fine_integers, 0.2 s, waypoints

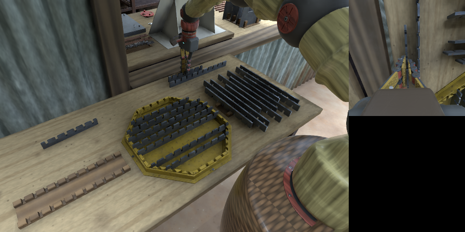R 824 -185 35, -1 0 -100, -100 -6 1, 5. Base. Camera 13 376 662, 61 -38 -69, -50 -86 3
82353,-18507,3480,22835,-21565,-124,541,0,0,0

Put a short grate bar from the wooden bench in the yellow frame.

82048,-18141,5056,22835,-21565,-124,0,20,2,-1
